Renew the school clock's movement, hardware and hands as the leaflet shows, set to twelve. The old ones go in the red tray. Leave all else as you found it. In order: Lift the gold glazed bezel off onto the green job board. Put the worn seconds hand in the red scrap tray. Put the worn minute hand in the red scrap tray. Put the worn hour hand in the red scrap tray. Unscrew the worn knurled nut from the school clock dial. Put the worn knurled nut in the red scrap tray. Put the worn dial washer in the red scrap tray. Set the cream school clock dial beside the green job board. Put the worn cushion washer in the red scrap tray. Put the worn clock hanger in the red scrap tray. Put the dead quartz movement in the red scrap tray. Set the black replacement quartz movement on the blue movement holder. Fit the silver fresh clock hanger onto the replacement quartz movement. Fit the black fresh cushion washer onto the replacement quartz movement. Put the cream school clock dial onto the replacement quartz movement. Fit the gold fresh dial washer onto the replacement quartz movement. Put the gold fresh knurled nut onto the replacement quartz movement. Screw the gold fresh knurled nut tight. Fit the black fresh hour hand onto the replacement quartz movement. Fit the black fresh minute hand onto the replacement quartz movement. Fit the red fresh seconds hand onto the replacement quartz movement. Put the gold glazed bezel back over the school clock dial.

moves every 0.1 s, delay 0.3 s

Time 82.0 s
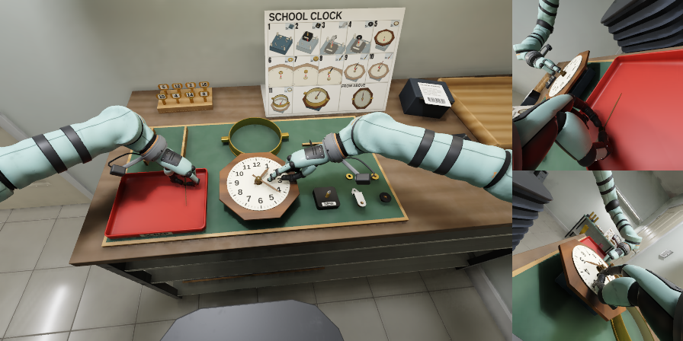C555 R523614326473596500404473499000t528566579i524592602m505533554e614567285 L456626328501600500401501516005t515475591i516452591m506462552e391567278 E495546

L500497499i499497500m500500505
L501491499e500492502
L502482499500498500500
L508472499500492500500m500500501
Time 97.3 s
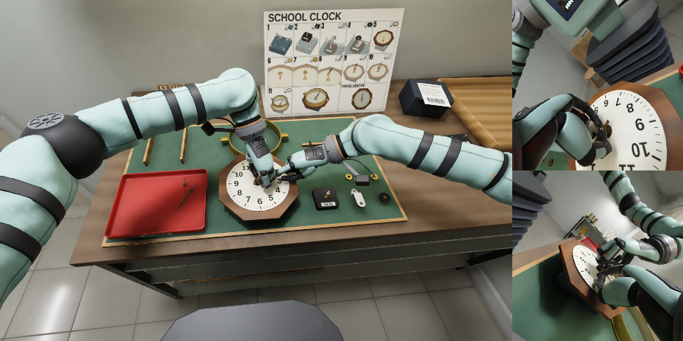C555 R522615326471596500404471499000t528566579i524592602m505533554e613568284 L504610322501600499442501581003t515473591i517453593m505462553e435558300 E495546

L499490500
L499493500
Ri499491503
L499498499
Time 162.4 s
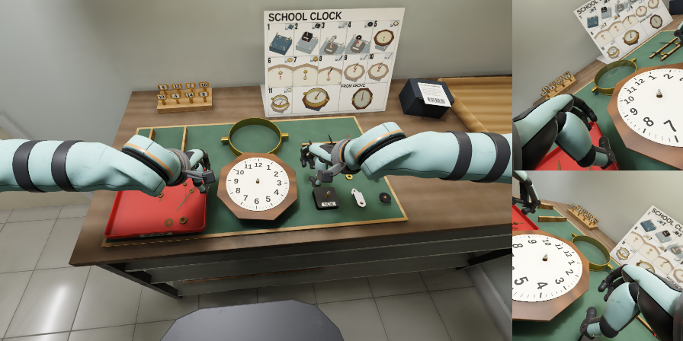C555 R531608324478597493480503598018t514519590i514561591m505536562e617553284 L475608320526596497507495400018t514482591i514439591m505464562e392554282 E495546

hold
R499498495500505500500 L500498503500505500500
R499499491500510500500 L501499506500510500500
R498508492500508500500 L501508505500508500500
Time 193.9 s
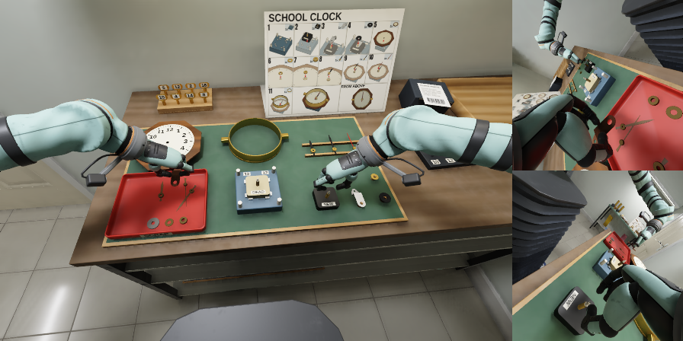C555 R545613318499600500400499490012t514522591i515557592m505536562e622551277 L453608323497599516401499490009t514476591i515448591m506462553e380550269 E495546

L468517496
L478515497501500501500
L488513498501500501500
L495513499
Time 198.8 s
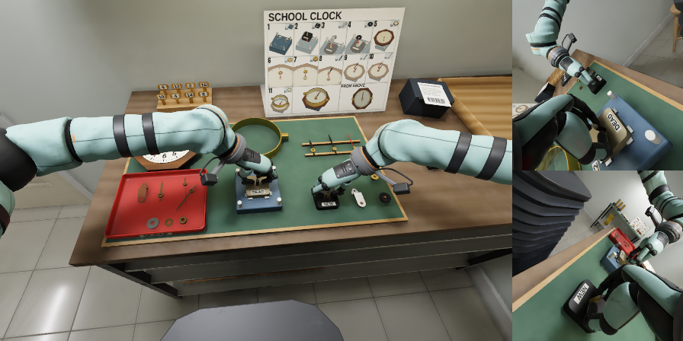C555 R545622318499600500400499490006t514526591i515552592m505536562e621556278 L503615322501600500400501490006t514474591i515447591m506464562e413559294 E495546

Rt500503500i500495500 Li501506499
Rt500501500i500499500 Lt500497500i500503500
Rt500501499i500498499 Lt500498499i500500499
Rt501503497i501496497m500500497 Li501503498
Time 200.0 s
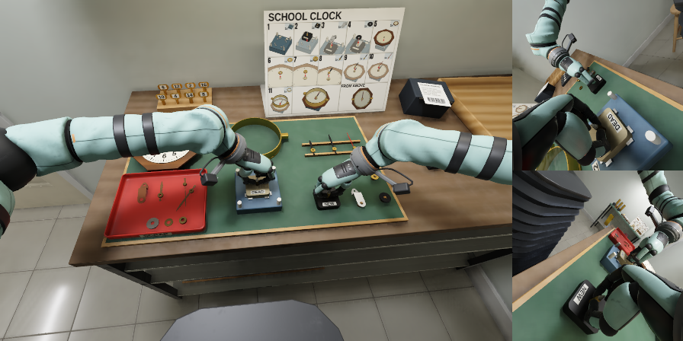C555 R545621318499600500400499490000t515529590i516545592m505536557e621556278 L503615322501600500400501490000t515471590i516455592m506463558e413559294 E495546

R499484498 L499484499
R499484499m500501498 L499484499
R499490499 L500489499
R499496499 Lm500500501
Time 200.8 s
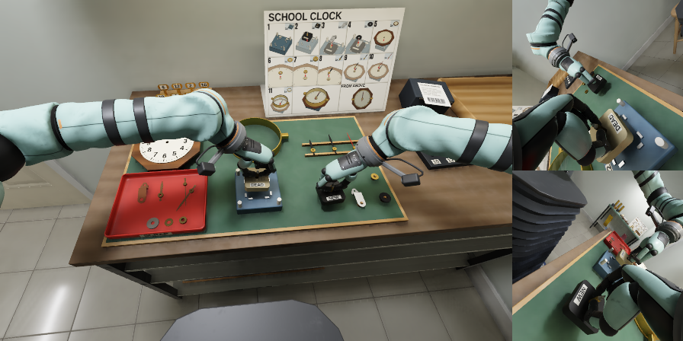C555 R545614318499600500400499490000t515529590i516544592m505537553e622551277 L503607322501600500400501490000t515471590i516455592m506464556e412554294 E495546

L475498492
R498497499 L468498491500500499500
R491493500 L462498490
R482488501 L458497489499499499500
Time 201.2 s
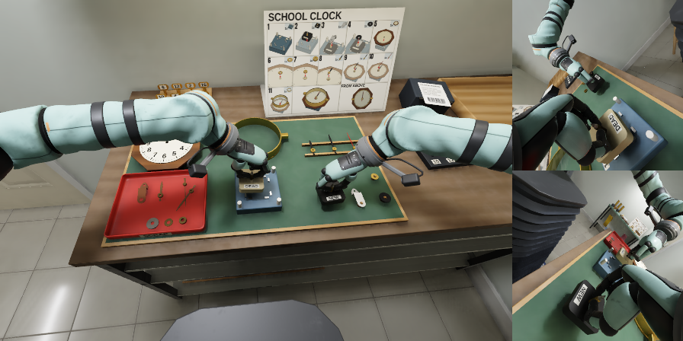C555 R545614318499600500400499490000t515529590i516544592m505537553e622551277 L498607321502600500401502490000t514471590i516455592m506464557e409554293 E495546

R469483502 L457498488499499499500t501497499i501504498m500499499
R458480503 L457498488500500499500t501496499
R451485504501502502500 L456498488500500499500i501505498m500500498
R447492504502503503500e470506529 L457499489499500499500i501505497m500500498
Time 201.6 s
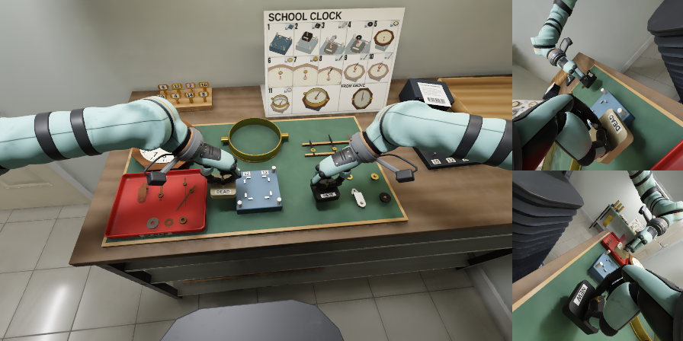C555 R540611319499600500400499490000t515529590i516544592m505537553e620551280 L481606317503600500401503489000t514471590i516455592m506464557e395553284 E495546

R446496504502503504500e467507528 L458501489499500499500t500495498m500500498
R449499504502503505500 L458503488499500499500m500499498
R460503503502502504500 L458506488499499499500
R472507502502502503500 L459509489
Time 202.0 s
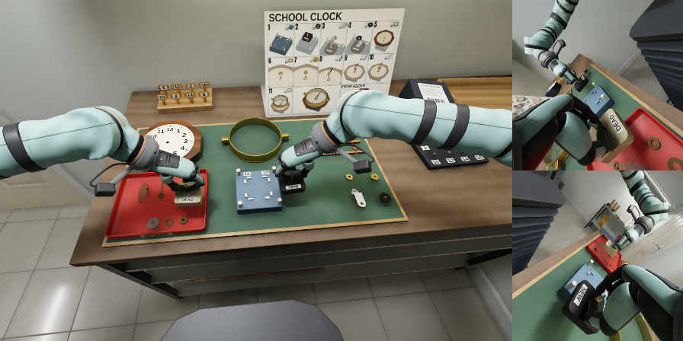C555 R518606321497600501400497493000t515529590i516544592m505537553e610553292 L463606312505600500401505489000t515471590i516456592m506463555e381552270 E495546

R486512500 L461511489500500500500
R497515499 L462512489500500499500t501496498
R501509499 L468511490t501497499i500503499m500500501
R501502499 L474510492m500501502e496496488
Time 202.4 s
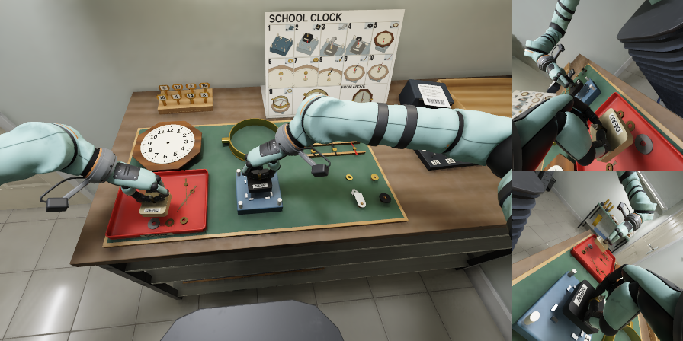C555 R502609323492600503400492496000t515529590i516544592m505537553e598558300 L445610307507600500401507488000t514471590i516456592m506462553e373550255 E495546

L483511495m500501503
L491512497
L497511499
L500510499t500498499i500502498
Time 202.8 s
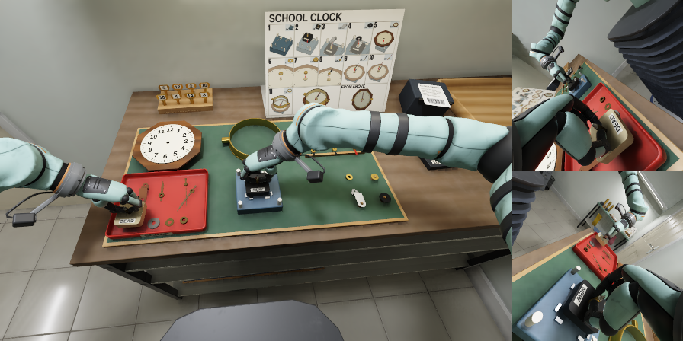C555 R501612322492600503400492496000t515529590i516544592m505537553e596561300 L431616304508600500401508487000t515471590i516456592m506463554e369548246 E495546

L501506499500499500500t500499500i500501500
L501500499500498500500t500501500i500499500m500500499
L501498499500500500500t500502500
Lt500502500i500498500
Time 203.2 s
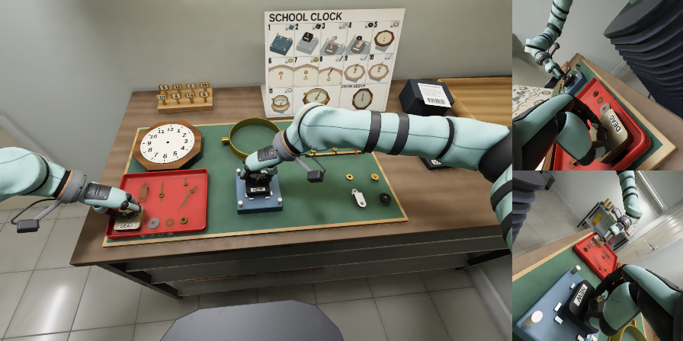C555 R501612322492600504400492496000t515529590i516544592m505537553e596561300 L429621303508600500401508487000t515471590i516455592m506463556e369550245 E495546

Lt500503500i499497500
L501497499500499500500t500502500
L501490499500498500500t500507500i499491499m500500503
L503482500500498501500t499510501i498487499m500500505
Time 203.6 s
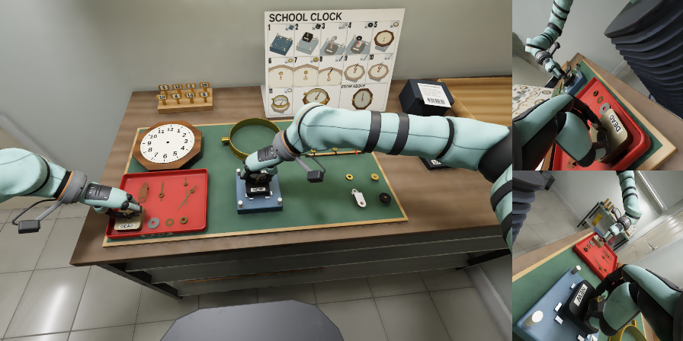C555 R501612323492600504400492496000t515529590i516544592m505537553e596561300 L429621303508600500401508487003t514473590i516454593m506463555e369551245 E495546

L509473502500495501500t499508501i499489499m499500505
L517466505500492501500t499503500m499500504
L527465510500488502500
L536470514500486502500t500499499m500500502
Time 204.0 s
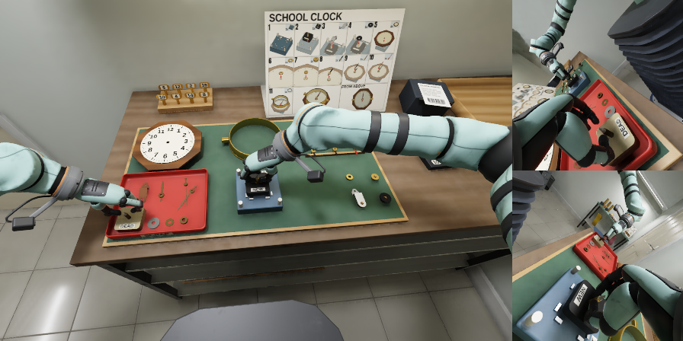C555 R501612322492600504400492496000t515529590i516544592m505537553e597561300 L430616304508600500402507484016t514481591i514443592m506463559e369548244 E495546

L542481517500485502500
L545490518499483502500
L546494517500484502500
L542497516500486501500e522504539
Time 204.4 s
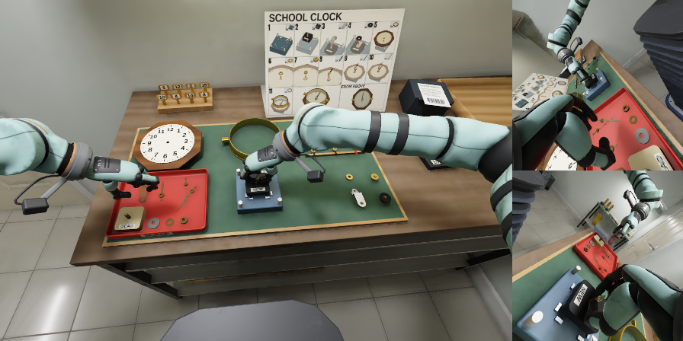C555 R501612323492600504400492496000t515529590i516544592m505537553e596561300 L443603309504600501406504466019t513482591i514439591m505463562e370543249 E495546

L532500512500489501500
L521501507501493501500
L511501502501496500500
hold
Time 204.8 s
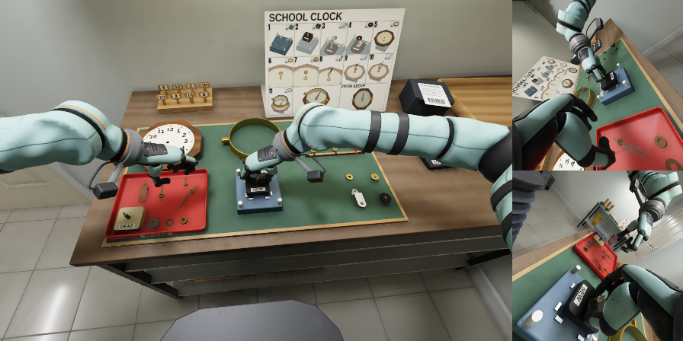C555 R501612322492600504400492496000t515529590i516544592m505537553e596561300 L461601317501600500416501446018t514482590i514439591m505463562e378545265 E495546

hold
hold
R502500499
R503500499501501500500
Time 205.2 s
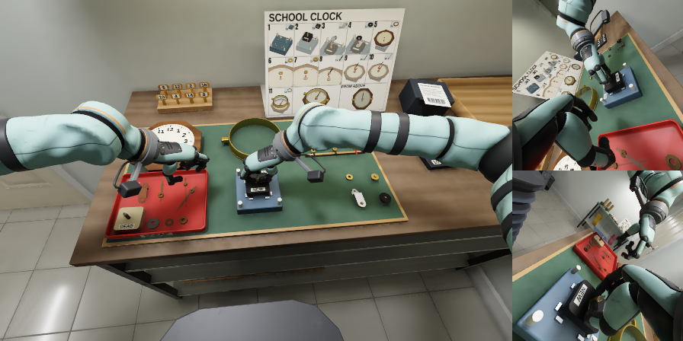C555 R501612322492600504400492496000t515529590i516544592m505537553e596561300 L465602318501600500419501441018t514482590i514439591m505463562e382546271 E495546

hold
R500499498
hold
hold
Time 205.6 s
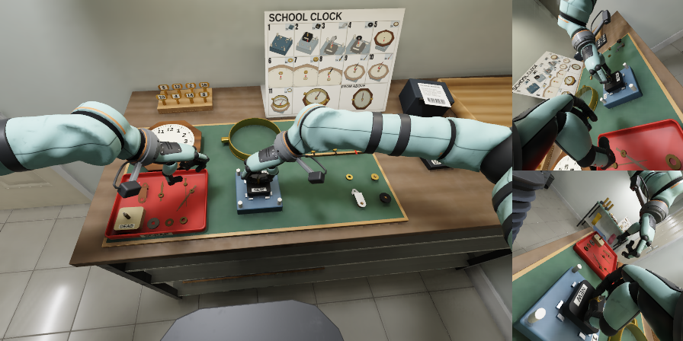C555 R502613322492600504400492497000t515529590i516544592m505537553e597561300 L465602318501600500419501441018t514482590i514439591m505463562e382546271 E495546

hold
R501499499
R501500499
R500501499
R500501499
R500502499
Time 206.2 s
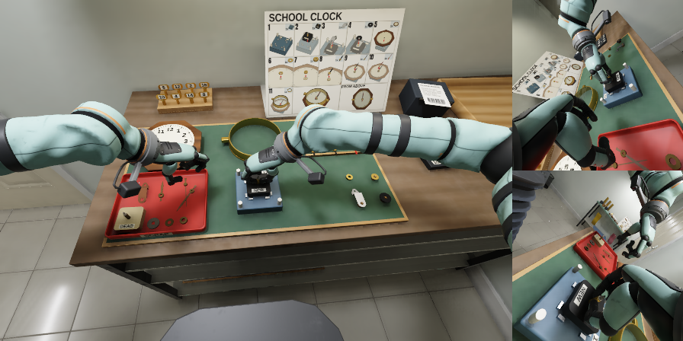C555 R502613322492600504400492497000t515529590i516544592m505537553e597561300 L465602318501600500419501441018t514482590i514439591m505463562e382546271 E495546

R500502499
R500502499
hold
Rt501504499i500495496
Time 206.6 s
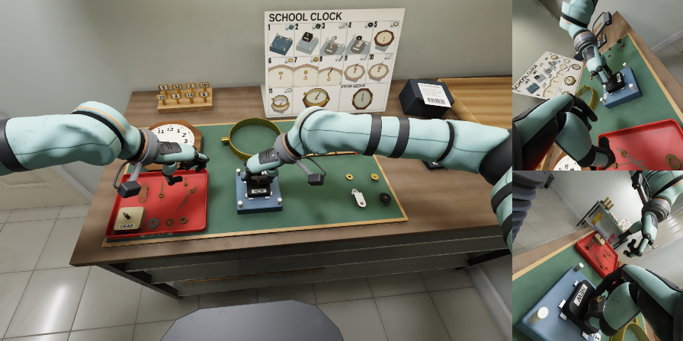C555 R502614322492600504400492497000t515529590i516544592m505537553e597562300 L465602318501600500419501441018t514482590i514439591m505463562e382546271 E495546

hold
hold
R501499499500499501500t501502500i501497499
R501499499500498501500t500501500i500500501
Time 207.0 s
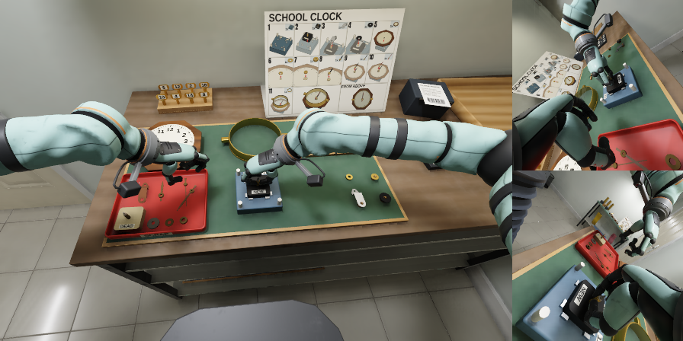C555 R502615322492600504400492497000t515529590i516544592m505537553e597562300 L465602318501600500419501441018t514482590i514439591m505463562e382546271 E495546

R501499499500499500500t500499500i500501501
R500498499500501500500t500498500i500502500
R500490499t500497499i500502499
R502482499t500501499i500499499
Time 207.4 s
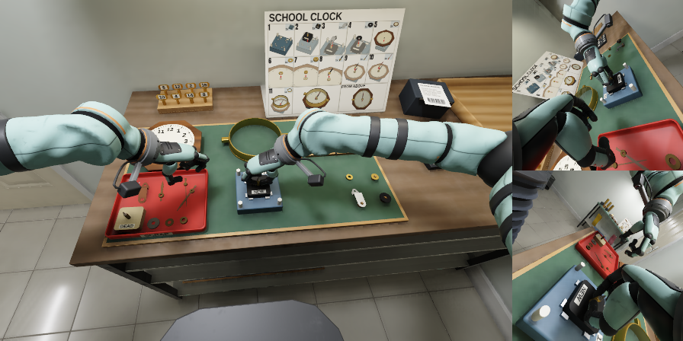C555 R502615322491599504401491495000t515528591i516545592m505537553e597562299 L465602318501600500419501441018t514482590i514439591m505463562e382546271 E495546

R509479498500500499500t499496500i499505500
R520480497t499491501i498512500m500499504
R535487497499499499500t499490500i498515500m500499506
R548494496499498498500m500499506
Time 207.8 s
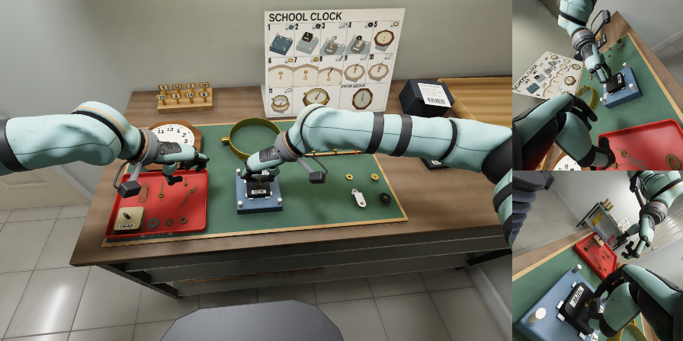C555 R502611322491599504400491496003t515526590i516546592m505537553e598560300 L465602318501600500419501441018t514482590i514439591m505463562e382546271 E495546

R554498496499498498500t499498500m500500505
R555500496498498498500i500501500m500500504
R554502496498498497500
R553505496
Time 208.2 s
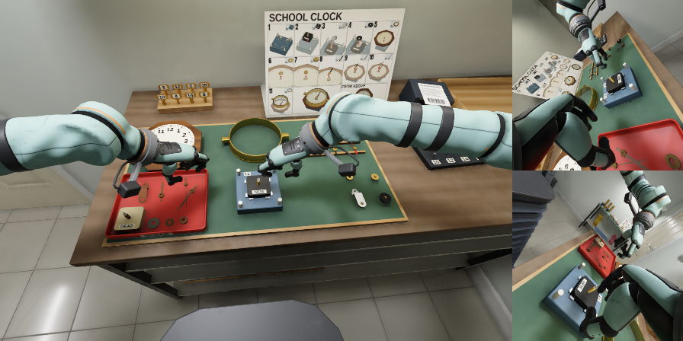C555 R514606322493600504400493495017t514518590i514559592m505536557e609554293 L465602318501600500419501441018t514482590i514439591m505463562e382546271 E495546

R553509497499499498500e519490473
R553512497498498497500e515490477
R551514496
R545515496499499498500
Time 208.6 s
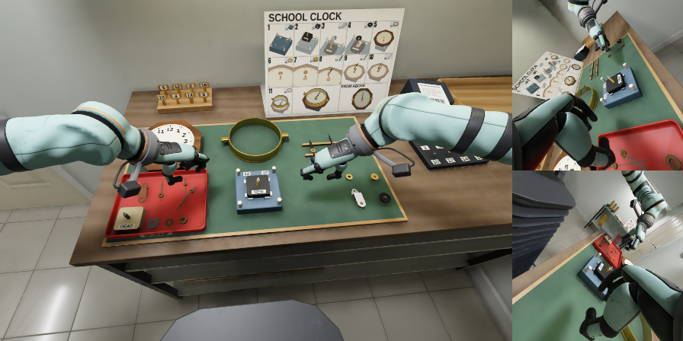C555 R540607320496600502400496493019t513518591i514561592m505536562e621550279 L465602318501600500419501441018t514482590i514439591m505463562e381546271 E495546

R532514497
R517514498
R506509499
hold
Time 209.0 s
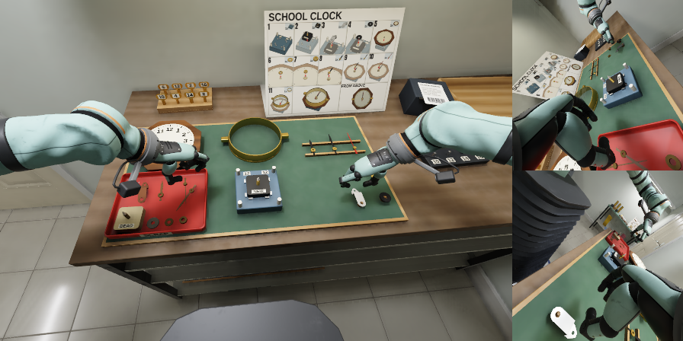C555 R562613319498600500400498491019t513518591i514561592m505536562e627547269 L465602318501600500419501441018t514482590i514439591m505463562e381546271 E495546

hold
hold
R499503499
R499509499
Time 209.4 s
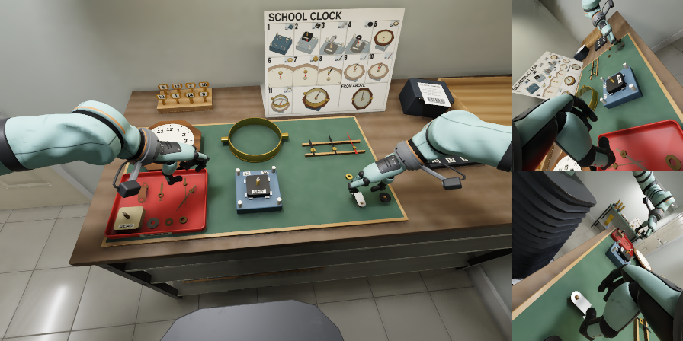C555 R567618319499600500400499491019t513518591i514561592m505536562e628548267 L465602318501600500419501441018t514482590i514439591m505463562e381546271 E495546

R498511499
R498510499
R499509499500500499500
R500507499
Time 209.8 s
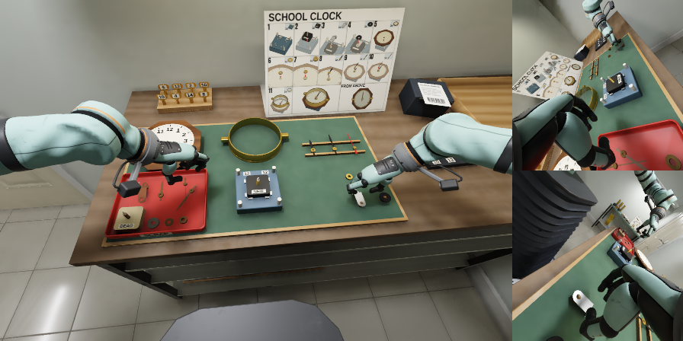C555 R567620319499600500400499490019t513518591i514561592m505536562e628549268 L465602318501600500419501441018t514482590i514439591m505463562e381546271 E495546

R500503499
hold
hold
Rt501505500i501495500
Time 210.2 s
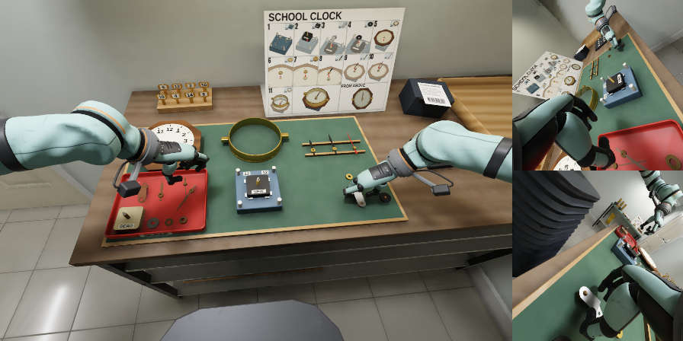C555 R566624319500600500400500490019t513518591i514561592m505536562e627552269 L465602318501600500419501441018t514482590i514439591m505463562e381546271 E495546

hold
Ri501495500
Ri500495500
Rt500501500i500495500
Rt500502500i500495500
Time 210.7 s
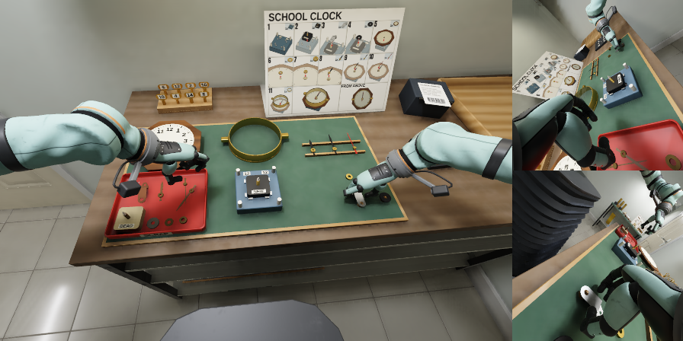C555 R566625319500600500400500490015t514520591i514559592m505536562e627552269 L465602318501600500419501441018t514482590i514439591m505463562e381546271 E495546

Rt500503500i500495500
Rt501504500i501495500
Rt500501499i500498499
Rt500502498i501497497m500500498
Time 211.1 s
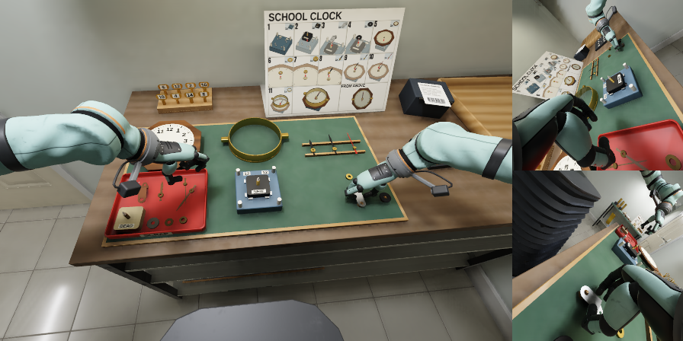C555 R566625319500600500400500490008t514523591i515552592m505536562e627552269 L465602318501600500419501441018t514482590i514439591m505463562e381546271 E495546

Rm500500497
Rt501504498i501495498
R499497499m500500497
R499495499
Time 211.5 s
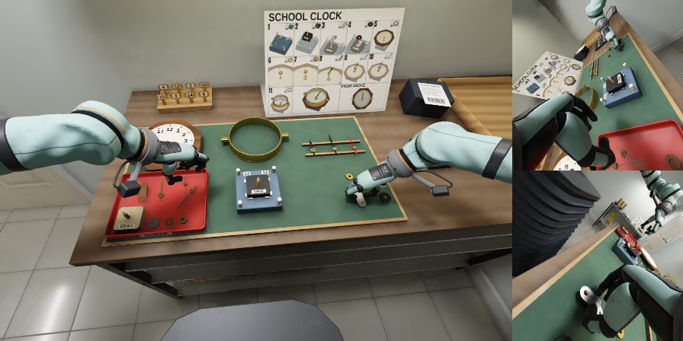C555 R566625319500600500400500490008t514523591i515551592m505536562e627552269 L465602318501600500419501441018t514482590i514439591m505463562e381546271 E495546

R500492499
R500490499t500504499m500501498
R499489499
R499488499
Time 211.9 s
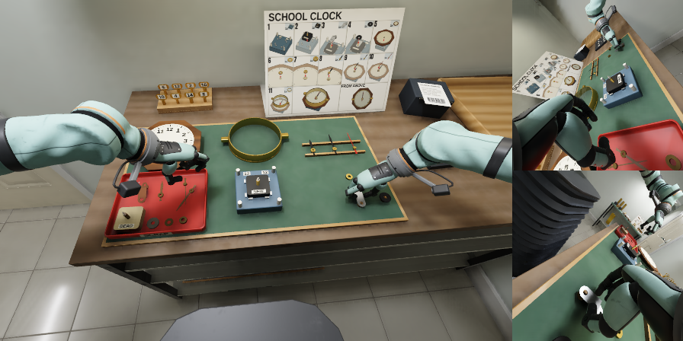C555 R566624319500600500400500490008t515524591i515552592m505536558e627552269 L465602318501600500419501441018t514482590i514439591m505463562e381546271 E495546

R500489499
hold
hold
hold
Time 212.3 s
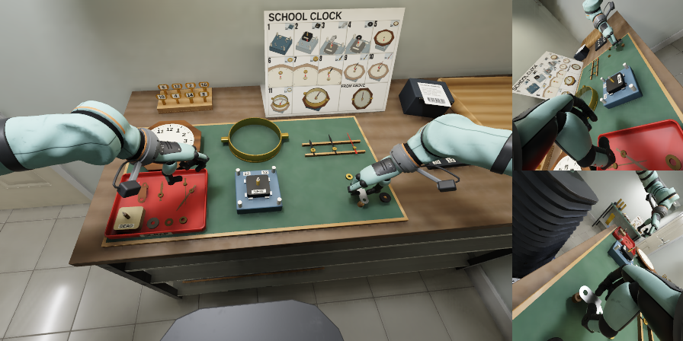C555 R566620319500600500400500490008t515523591i515551592m505537556e628549268 L465602318501600500419501441018t514482590i514439591m505463562e381546271 E495546

R492495500
R484490501500499500500
R474485502
R465481503
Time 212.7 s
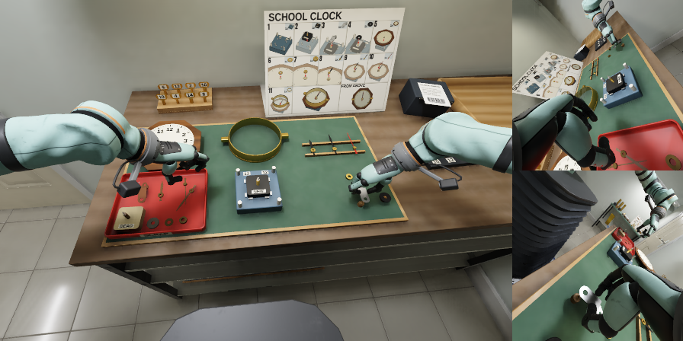C555 R566619319500600500400500491008t515523591i515551592m505537556e628549268 L465602318501600500419501441018t514482590i514439591m505463562e381546271 E495546

R459479504e486501523
R456480505e483501526
R454483505e479503529
R453487505500499501500e475506531
